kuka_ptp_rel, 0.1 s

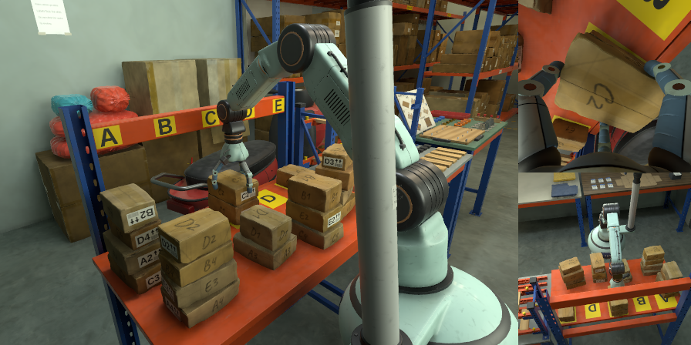R joints 3 29 87 0 54 -3, 531 -24 124, 0 0 -100, 100 1 0, 124, tips 0 -69 147, 61 34 147, -62 35 147. Torso joints 239. Base. Camera -238 573 545, 68 -63 -37, -68 -73 -2

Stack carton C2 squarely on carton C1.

PTP_REL {A1 -0.02, A2 -0.71, A3 -0.04, A4 -0.01, A5 0.74, A6 0.03}
GRIP(131.5)
SET_thumb({thumb_x 0.0, thumb_y -2.5, thumb_z 0.1})
SET_index({index_x 1.8, index_y 1.2, index_z 0.0})
SET_middle({middle_x -2.8, middle_y 1.1, middle_z 0.0})
